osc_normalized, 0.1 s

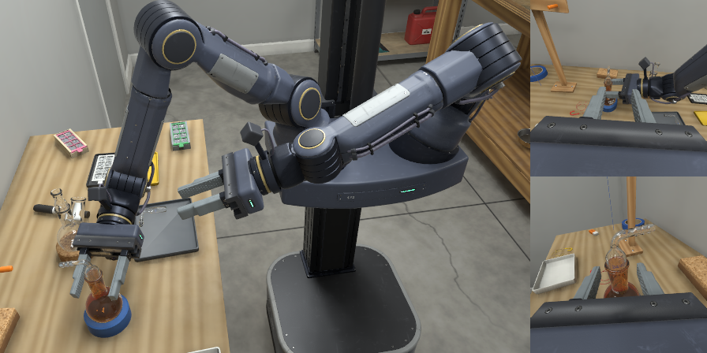R 406 -614 98, 93 -23 -28, -24 -97 0, 56. L 373 -439 247, -4 -95 -31, -100 4 0, 40. Camera 956 -399 755, -77 12 -63, 16 99 -2

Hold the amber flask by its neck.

[-0.012, 0.003, 0.000, 0.000, 0.000, 0.000, -0.02, 0.000, 0.000, 0.000, 0.000, 0.000, 0.000, 0.28]
